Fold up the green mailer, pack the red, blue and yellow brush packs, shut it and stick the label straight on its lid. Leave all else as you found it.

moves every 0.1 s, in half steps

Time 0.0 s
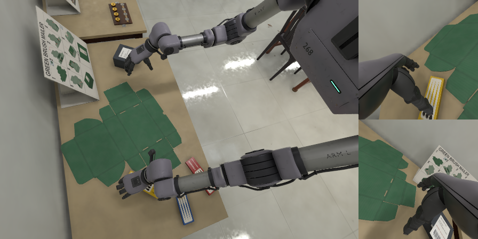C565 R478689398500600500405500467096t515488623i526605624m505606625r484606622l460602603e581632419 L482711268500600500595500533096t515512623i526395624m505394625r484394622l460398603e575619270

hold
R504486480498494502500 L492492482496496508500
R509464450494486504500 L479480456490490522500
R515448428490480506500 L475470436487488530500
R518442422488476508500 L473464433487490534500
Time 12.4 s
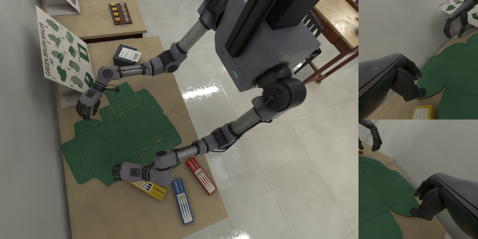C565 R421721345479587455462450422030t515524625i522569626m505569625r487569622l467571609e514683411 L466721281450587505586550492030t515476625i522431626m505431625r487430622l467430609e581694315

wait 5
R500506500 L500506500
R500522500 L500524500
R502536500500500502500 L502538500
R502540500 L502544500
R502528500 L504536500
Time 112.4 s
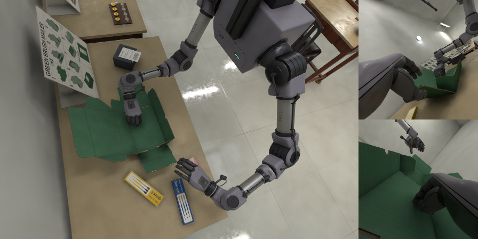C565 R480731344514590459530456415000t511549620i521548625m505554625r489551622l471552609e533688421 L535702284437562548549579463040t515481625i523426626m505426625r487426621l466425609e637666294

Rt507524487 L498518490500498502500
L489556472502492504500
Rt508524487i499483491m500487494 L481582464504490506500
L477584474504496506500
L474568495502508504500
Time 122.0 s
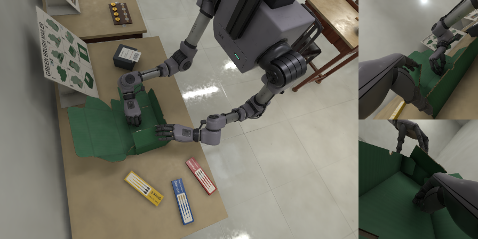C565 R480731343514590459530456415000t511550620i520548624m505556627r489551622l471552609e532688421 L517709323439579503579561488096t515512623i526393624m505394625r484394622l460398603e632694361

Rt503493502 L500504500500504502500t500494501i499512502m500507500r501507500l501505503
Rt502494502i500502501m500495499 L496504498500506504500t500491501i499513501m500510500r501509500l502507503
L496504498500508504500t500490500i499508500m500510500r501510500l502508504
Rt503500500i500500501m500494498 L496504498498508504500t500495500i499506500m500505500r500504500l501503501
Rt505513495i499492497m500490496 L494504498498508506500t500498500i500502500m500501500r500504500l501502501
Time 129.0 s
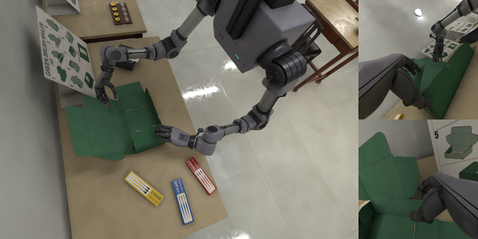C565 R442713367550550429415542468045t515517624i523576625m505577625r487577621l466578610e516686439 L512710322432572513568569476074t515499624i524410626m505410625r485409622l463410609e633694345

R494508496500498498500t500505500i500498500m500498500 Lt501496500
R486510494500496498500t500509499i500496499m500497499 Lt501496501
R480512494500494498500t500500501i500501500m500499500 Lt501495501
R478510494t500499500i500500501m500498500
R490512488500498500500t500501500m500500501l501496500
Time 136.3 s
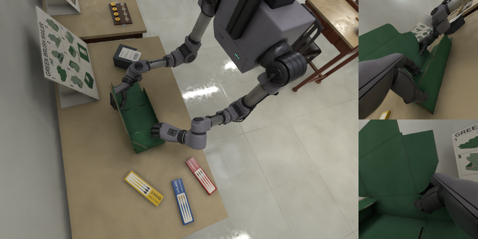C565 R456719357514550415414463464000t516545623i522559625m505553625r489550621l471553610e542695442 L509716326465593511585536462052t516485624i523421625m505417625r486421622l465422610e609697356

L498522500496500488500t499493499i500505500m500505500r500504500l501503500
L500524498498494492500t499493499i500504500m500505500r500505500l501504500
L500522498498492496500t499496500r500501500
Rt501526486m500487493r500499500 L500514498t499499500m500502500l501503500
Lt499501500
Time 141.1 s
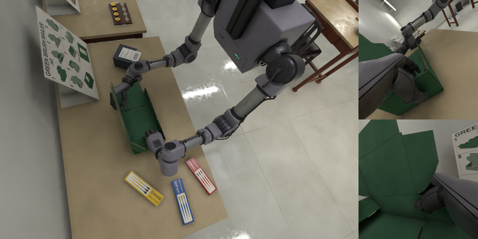C565 R456719357514550414414463464000t516544623i521558625m505553625r489549620l471553610e542695442 L503723317486596524539527412053t515485624i524417626m505417625r485405622l465422609e582688329

Lt500496500l500502500
L500500500t500497500l500502500
Lt500499500i500503500
Rt500514494i499489496m500493496r500499500 Li500502500
Rt500501500i500499500m500499500r500499500 Lt500501500m500501500
Rt500499500i500501500m500501500r500501500l500501500
hold
Rt499500499i500501499m500501499r500502500l500502500 Lr500499500
Rt499500500i500501500r500502500
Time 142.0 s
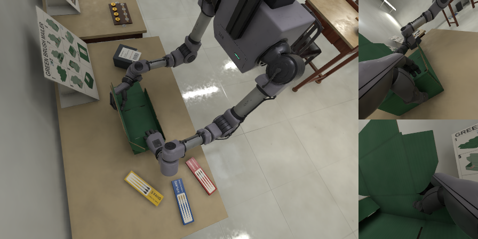C565 R456719357514550415414463464002t516541623i522561625m505555625r489551620l470555610e542695442 L503723317486596524539527412053t515487625i524418626m505418625r485404622l466424609e582688329

Rt499496500i500504500m500504500r500505500l499505500 Lt500501500i500501500
Rt499488500i501509500m500510500r499511501l498510500
Rt499483500i501514500m500512500r499510500l497513500 Lr500499500
Rt500487500i501512500m500510500r499513501
Rt500494501i500505501l499506500
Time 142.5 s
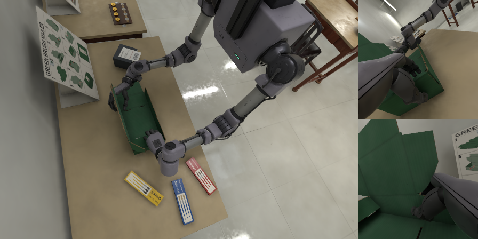C565 R455719357514551415414463464032t515525624i523575625m505568625r488566621l467569610e542695442 L503723317486596524539528412054t515488625i524418626m505419625r485403622l466424609e582688329

Rm500502501 Lr500499500
Rr500502500
Ri500499500
Lr500499500
hold
R496492510502500496500
R485478532504500488500 Lr500499500
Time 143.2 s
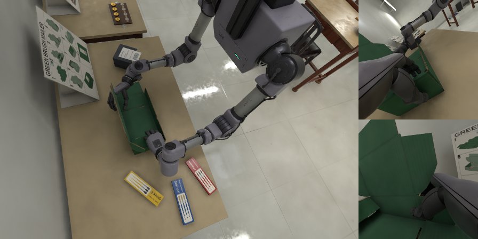C565 R455718358515551415414465464032t515525625i523575626m505569626r487569621l467570610e542696443 L504723317486596524539527412054t515488625i524418626m505419625r485402622l466424609e582688329

R475466552508500484500
R471462561510500482500i500499500
R471456565510500480500 Lr500499500
R469448571510500478500i500498500
R466442579510500476500i500497500
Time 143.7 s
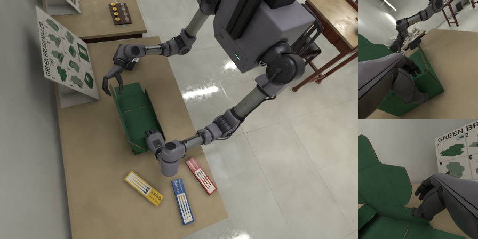C565 R448706376524554419409484462032t515525625i523573626m505569626r487569621l467570610e534694455 L504723317485596524539528412055t515488625i524419626m505419625r485401622l466424609e582688329

R464438581510500476500i500497500 Lr500499500
R469446567508500480500i500497500
R485470536
Lr500499500
hold
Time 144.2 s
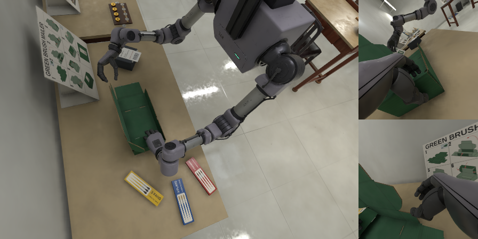C565 R443697387531554422408497462030t515525625i522569626m505569626r487569621l467570610e524689469 L504723317486596524539527412055t515489625i524418626m505419625r484399622l466424609e582688329

Lr500499500
R504500506500496506500 L498504498498502498500t500492500i500505500m500503500
R518498516500488518500 L498506496496504496500
R530496523501482528500 L496508494494506494500t500493499
R537496527501480530500 L494510496492508494500i500505499m500504499l500501500
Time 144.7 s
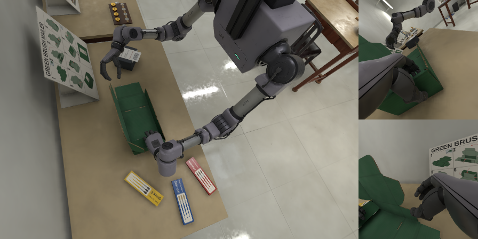C565 R448697390529559425413484453030t515525625i522569626m505569626r487569621l467570610e525688475 L503724316489597521537523410048t515484624i523421626m505420625r484399622l466424609e579687329

R535496527499480530500 L494512494492508494500t500495499i500506499l500502500
R533496529499480530500 L492510494492508494500m500504500l501503500
R535496527499480530500 L492510494490508494500t500496500i500504500
R535496527501480532500 L494510494490508494500i500504500l500502500
R535496527501480532500 L496508494492506496500t499495500i500505500m500503500l500502500
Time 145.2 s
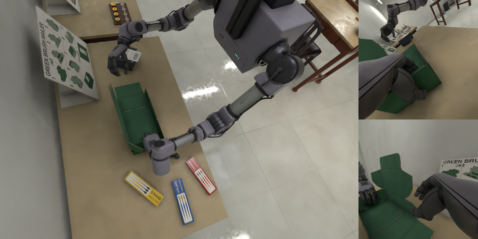C565 R456696398524567430430461439030t515525625i522569626m505569626r487569621l467570610e528683490 L502727314495599514531515406040t515480624i523425625m505425625r484399622l467428609e573685330

R537496527499480530500 Lt499494499i500506499m500503499l500502500
R537496527499480530500 L500502496t500493499i500506499m500503500l501502500
R535496527499480530500 L502500496t500492499i500506499m500503500l501503500
R535496529501480530500 L502500494502500500500t501491499i500507500m500503500
R535496529501480530500 L502500496t501491498i500508499m500504499
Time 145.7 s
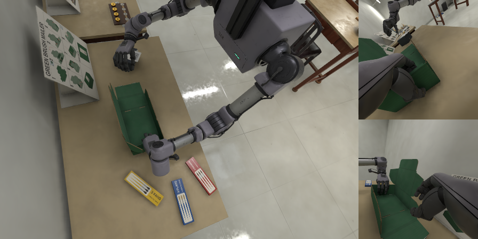C565 R466695405517573433455445429030t515525625i522569626m505569626r487569621l467570610e528672506 L502727313496599514531514406030t515474624i523429625m505429625r484399622l467431609e572684330

R535496527499480530500 L502500494502500500500t501490498i499509499m500504500r500501500l500502500
R535496527499478532500 L502500496502500502500t501489497i499509498m500504499l501503500
R535496527501478532500 L502498496504500502500t501489497i500509498m500504499
R537496527501480530500 L502498496506500502500t501488497i499510498m500504499r500501500l501503500
R537498529501480530500 L502500494508500502500t501487497i499511497m500504499
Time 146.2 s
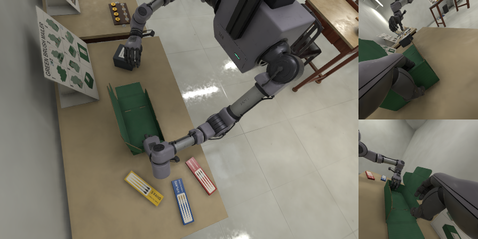C565 R475694412507576435486437424030t515525625i522569626m505569626r487569621l467570610e524654519 L502727312495598517530518406023t515470623i522432625m505433624r484400622l468435609e573684328

R537498529501478532500 L502500496510500504500t501486496m500504499r500502500
R528498523499482526500 L502500496510500504500t502485496i499512497m500505499l500501500
R514498512 L502500496508500504500t502484495i499513496m500506498r500502500
L502500496508500502500t502483495i499514496m500507498r500502500l500501500
L502500496508500502500t502482495r500502500l500502500
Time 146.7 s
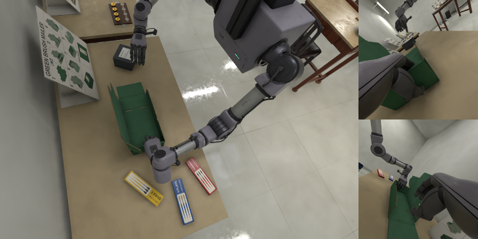C565 R479694416502576436502436424030t515525625i522569626m505569626r487569621l467570610e520642524 L503727311492597525530526408021t514469623i522433625m505433625r485403622l468435610e574683324

L500500496508500502500t503481494i499515496m500507498r500502500l500503499
Lt503480493i499515495m500508497r500503500l500503499
Lt503478492i499516495m500509497r500503500l500503499
Lt503477492i499517495r500503500l499501500
Lt503476491i499517494r500503500l499501500
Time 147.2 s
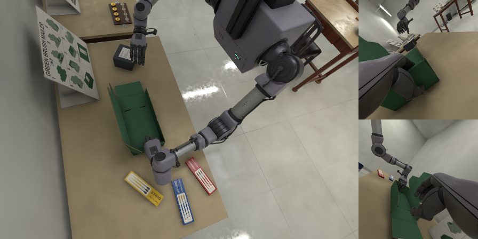C565 R479694416502577436502436424030t515525625i522569626m505569626r487569621l467570610e520642524 L503727311492596527530529409020t514469623i522434625m505434625r485407622l468436609e574682323

hold
L500500500502500502500t504474490i499518493m500509496r500504500l499502500
L500500500504500502500m500510496r500504500l499502500
L500500500508500504500t504473489i499519493r500504500l499502500
L500498498508500504500t504471488i499520493m500511496r500504500l499502500
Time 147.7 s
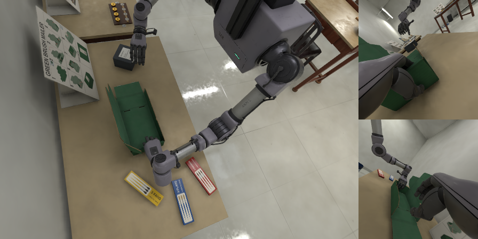C565 R479694416502576436502436424030t515525625i522569626m505569626r487569621l467570610e520642524 L503727311490595530529532410015t515466622i522435625m505436624r486413622l469437609e574682322

L502500498508500504500t504473489r500504500l499503499
L500500500508500504500i499520493m500510496r500505499l499504499
L500500500508500502500m500510496r500505499l498503499
L500498498508500502500t504475489r500505500l498502500
L500498498506500504500r500505500l498501500
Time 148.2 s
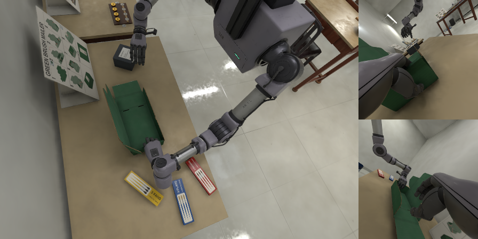C565 R479694416502576436502436424030t515525625i522569626m505569626r487569621l467570610e520642524 L503727311488592536528538412009t515463622i522439624m505440624r486420621l469439609e574681320

L500500500504500502500i499517494r500505500l497501500
Lt504475489i499517494m500508497r500505500l497502500
Lt504474489r500504500l497502500
Li499517493m500508497r500504500l497501500
Lt504473488i499518493m500509496r500504499l497502500
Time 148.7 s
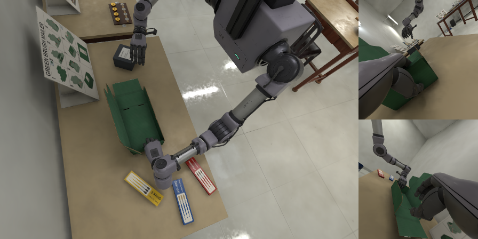C565 R479694416502576436502436424030t515525625i522569626m505569626r487569621l467570610e520642524 L503727311488592537528539412007t514463623i522440624m505441624r487427621l469439609e574681319

Lr500504499l497502500
Lm500509496r500504500l496502500
L500500500l496502500
L500506502490500496500r500503500l496502500
L500514502476500492500t505473488m500509497r500503500l496502499
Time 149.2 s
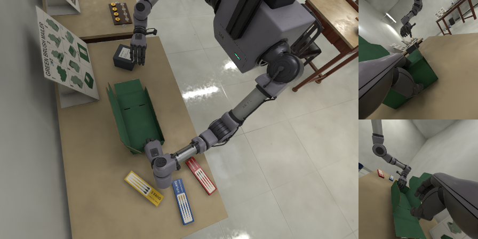C565 R479694416502576436502436424030t515525625i522569626m505569626r487569621l467570610e520642524 L503727311489594532529534411006t514462623i521442624m505442623r487433621l469439609e574681320

L500524504474500493500r500503500l496503499
L500532504480498492500r500503500l495502500
L502528504490498494500t505477489i499517493m500510495r500503499l495501500
L504520506t504475487m500509496r500503499l500500501
L504516504
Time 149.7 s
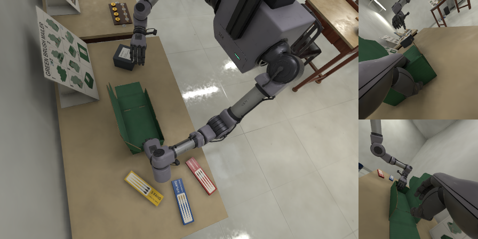C565 R479694416502576436502436424030t515525625i522569626m505569626r487569621l467570610e520642524 L502729310492598520530521407003t515458621i522440625m505440625r488437620l469438609e573683325

hold
hold
L504502504500500500500r500501500l500503499
L506502506500500498500
hold
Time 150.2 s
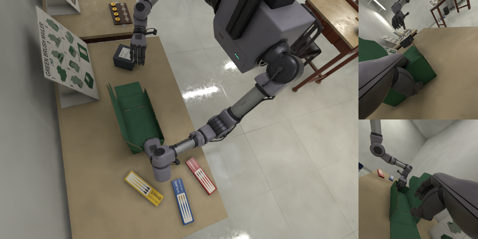C565 R479694416502576436502436424030t515525625i522569626m505569626r487569621l467570610e520642524 L503729311493598520530521407003t515458621i522440625m505440625r488438620l469439609e574683325

L504504502r500501500l499500500
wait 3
B500501499
L502504502502498500500 B499502498
B499504497
L502504504 B499505496
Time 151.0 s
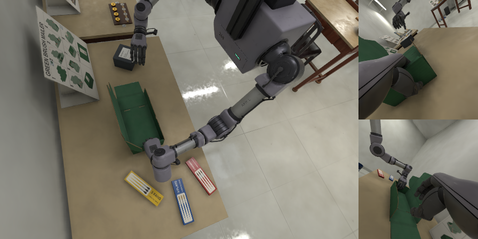C565 R480694416502576436502436424030t515525625i522569626m505569626r487569621l467570610e521642524 L503729311493598520530521407003t515458621i522440625m505440625r488439620l469438609e574684325

L500504504500498500500 B498506495
L500504504 B498507495
L498504506500498500500 B498508494
L498504506500496498500 B498509493
L498504506 B497510492
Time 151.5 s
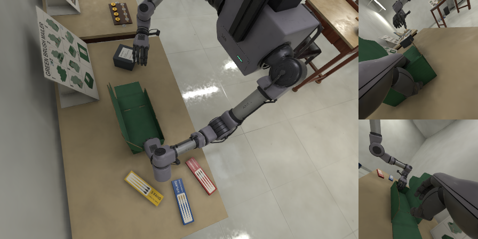C565 R483694416501576436500436424030t515525625i522569626m505569626r487569621l467570610e527642522 L503729311493598520530521407003t515458621i522440625m505440625r488439620l469438609e575684324

L496504506502496500500 B497512491
L496504506502496500500 B496512490
L496504506500496500500 B496513489
L496504508500496500500 B496514489
L496504510502494500500 B496515489
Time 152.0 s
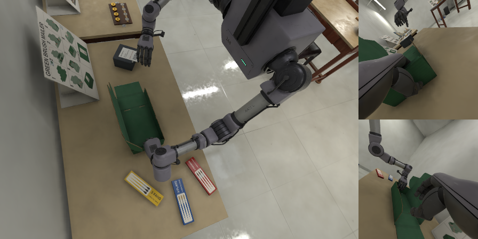C565 R488694415498576436498436424030t515525625i522569626m505569626r487569621l467570610e536642520 L503729311493598520530521407003t515458621i522440625m505440625r488439620l469438609e577685321

L496504508 B496515488
L496504508500496500500 B496515487
L496504510500494500500 B496516487
L494504510500494500500 B496517487
L494504510500494500500 B495517487
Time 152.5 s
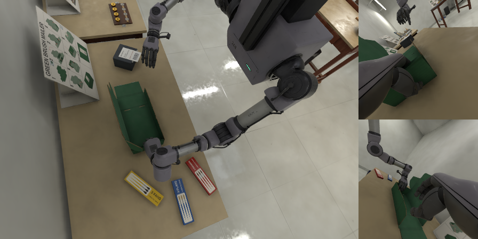C565 R494694413495576436494436424030t515525625i522569626m505569626r487569621l467570610e547642516 L503729311493598520530521407003t515458621i522440625m505440625r488439620l469438609e580686317

L494504510500494500500 B495517487
L494504510502494500500 B495517486
L496504510502494498500 B496517486
L496504510500494500500 B496517487
L494504510500494500500 B496517487
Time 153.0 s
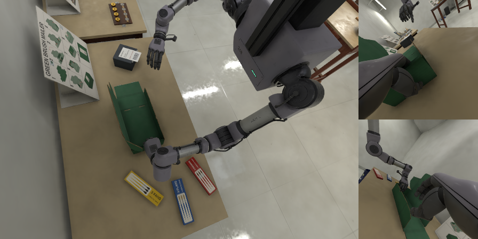C565 R501694411492576436490436424030t515525625i522569626m505569626r487569621l467570610e558642512 L503729311493598520531521407003t515458621i522440625m505440625r488439620l469438609e582686314

L494504510 B495517486
L494504508500496500500 B495516487
L496504510502494500500 B496516488
L496504510502494500500 B496515488
L496504508500496500500 B496515488
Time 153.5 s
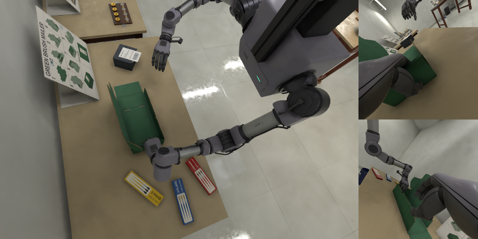C565 R507694409489576436487436425030t515525625i522569626m505569626r487569621l467570610e569642507 L503729311493598520531521407003t515458621i522440625m505440625r488439620l469438609e584687310

L496504508500496500500 B496514489
L496504508500496498500 B496513489
L496504508500496500500 B497512490
L498504508502496500500 B497512491
L498504508502496500500 B497511491
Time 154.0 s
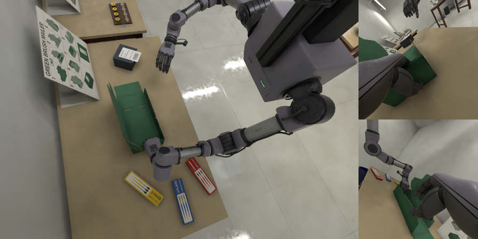C565 R512694407487576437484436425030t515525625i522569626m505569626r487569621l467570610e578642502 L503729311493598520530521407003t515458621i522440625m505440625r488439620l469438609e585687307

L498504506t505475486r500501500l499500500 B497510492
L498504506500498500500 B498509493
L498504506500498500500 B498507494
L500504504500498500500 B498506495
L500504504 B498505496
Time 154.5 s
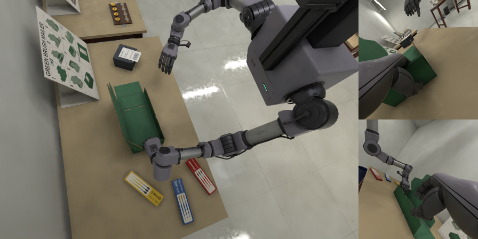C565 R515694406485576437482436426030t515525625i522569626m505569626r487569621l467570610e584642499 L503729312493598520530521407003t516458621i522440625m505440625r488439620l469438609e586687305

L500504504502498498500 B499504497
B499503498
hold
L502504502500500500500
hold
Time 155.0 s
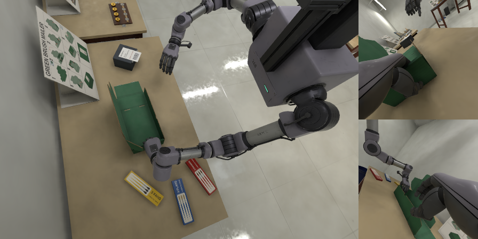C565 R516694406485576437482436426030t515525625i522569626m505569626r487569621l467570610e585642499 L503729312493598520530521407003t516458621i522440625m505440625r488439620l469438609e586687305

hold
L510498492500508500500
L520498482500514500500
L524500476500518500500
L522502478500516500500
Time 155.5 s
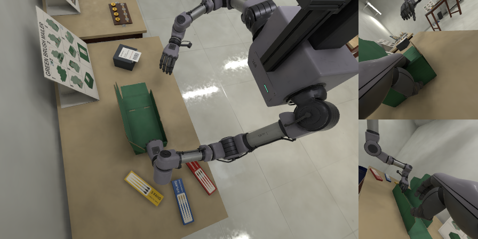C565 R516694406485576437482436426030t515525625i522569626m505569626r487569621l467570610e585642499 L507729308495598520521521405003t516458621i522440625m505440625r488439620l469438609e586687302

L514502486500510500500
Lt504475487i498520492m500511495r500502500l500501500
hold
hold
L500506500
L500508500m500510495r500503499l500501500
L502508500
L502510500
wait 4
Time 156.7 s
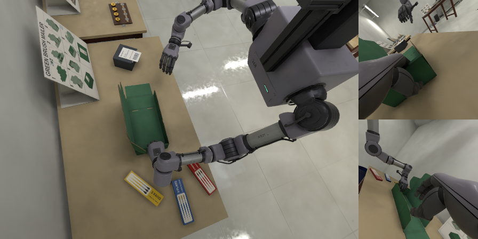C565 R516694406485576437482436426030t515525625i522569626m505569626r487569621l467570610e585642498 L508729307495598521518521404003t516458621i522440625m505440625r488440621l469439609e586687300

R498526482500490500500t500504500i500496500m500496500r500497500l501496500
R495556464500480500500t500506499i500497499m500498499r500495500l501495500
R495574450500476500500t500501500i500499500m500499500r500500501l500499500
R495576452502476500500t500501500i500499500m500499500r500499500l500498500
R497570460502484500500t501512497i499493499m500496499r500499500
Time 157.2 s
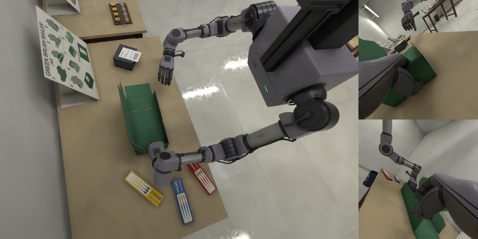C565 R515709396496576435495435424023t515529624i522566625m505566625r487567622l468566610e590674478 L508729307495598521518521404003t516458621i522440625m505440625r488440621l469439609e586687300

R501568466502492500500t500501500i500499500m500499500 L502510498
R503566474t500502500i500499500m500499500
R500564478t499495501i500502500r500499500
R478542484500498500500
R454516491
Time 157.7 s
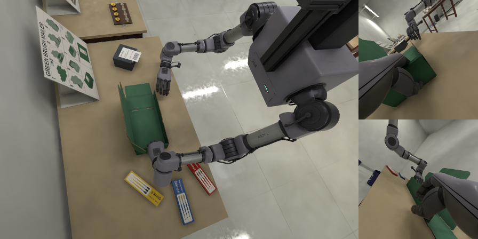C565 R513724390498576435497435424019t515530624i522564625m505564625r488565622l468565610e589687459 L508729307495598521518521404003t516458621i522440625m505440625r488440621l469439609e586687300

R438500493502496500500
R438498487502494500500
R440496477500492500500l500500499
R443496469500492500500
R451498461502492500500l500502500
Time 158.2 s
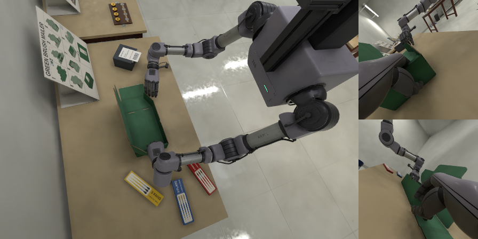C565 R497723385502576435502435424020t515530624i522565625m505564625r488565622l468564609e572688447 L508729307495598520519521404003t516458621i522439625m505441624r488442620l469439609e586687300

R459498453502492500500
R469498447500490500500 Lt502475487i498521491m500509496l500501500
R479498442500490500500r500501500
R491500438
R505502438i500502501m500503501 L504512504502502500500t502475487m500507497l500501500
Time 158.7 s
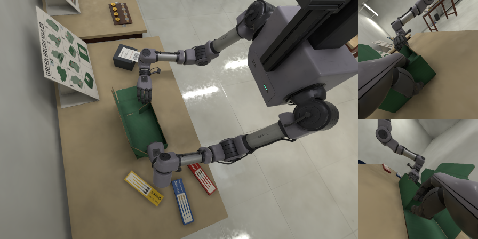C565 R491722372506576436507435424013t515530624i521553622m505562624r488565622l468566609e561687432 L507729306495598520519520404003t516460622i522441625m505443624r488442620l469440609e586686300

R527506439i501509503m500504501 Lt503474487i499518492m500507497
R547508443i501517505 L504510512
R547506469i501510502m500501500 Lm500509496r500503499l500502500
R538504487m500499500
R524502496i500504501 L506512502
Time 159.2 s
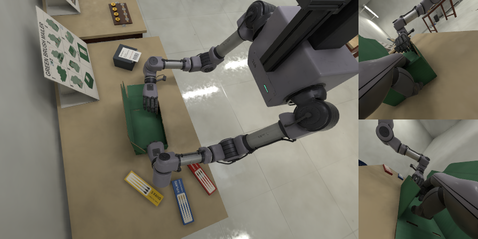C565 R500724362506577436507436424022t515530624i522569626m505565625r488565622l468566609e569691426 L507729307495598521518521404003t515459621i522441625m505441625r488441620l469440610e586686300

R510502500i500501501
R484494508i500499500 Ll500503499
R464486519i500498500
R458470525i500497499
R465454529i500497499
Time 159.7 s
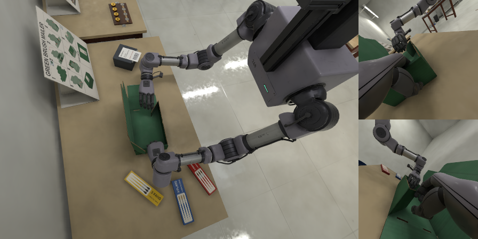C565 R493719365506576436507436424021t515530624i522567626m505564625r488565622l468566609e565689427 L507729307495598521517521404003t515459621i522441625m505441625r488441620l469440609e586686300

R479436528i500497499
R487424530
R496446520 Lt505475487m500510495l500502500
R500478510
hold
